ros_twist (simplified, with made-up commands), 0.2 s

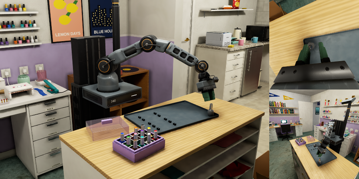R 647 292 116, 42 -7 -90, -18 -98 0, 29. Base. Camera 1461 -971 622, -72 62 -30, 65 76 0

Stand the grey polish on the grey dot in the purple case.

twist: {linear: {x: -0.001, y: 0.084, z: 0.000}, angular: {x: -0.02, y: -0.02, z: 0.20}}
gripper: {position: 0.029}
cmd_vel: {linear: {x: 0.000, y: 0.000}, angular: {z: 0.00}}
